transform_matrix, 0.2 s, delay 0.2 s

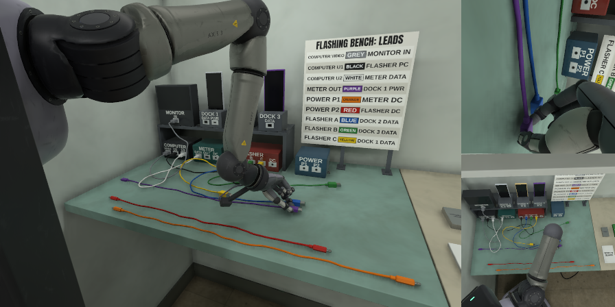R 213 -490 17, -36 -59 -72, 85 -52 0, 3, tips 12 30 104, 14 53 105, 6 37 56, -8 34 51. Base. Camera -330 -268 362, 94 -13 -33, -16 -99 -5
matrix: 0.378 0.851 -0.364 0.213 0.616 -0.525 -0.587 -0.490 -0.691 -0.003 -0.723 0.017; gripper: 0.003; thumb: 0.012 0.030 0.104; index: 0.014 0.053 0.105; middle: 0.006 0.037 0.056; ring: -0.008 0.034 0.051
base: 0.000 0.000 0.000

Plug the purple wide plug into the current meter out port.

matrix: 0.378 0.851 -0.365 0.212 0.616 -0.525 -0.587 -0.490 -0.692 -0.003 -0.722 0.036; gripper: 0.000; thumb: 0.013 0.037 0.102; index: 0.015 0.044 0.103; middle: 0.006 0.037 0.054; ring: -0.008 0.034 0.048
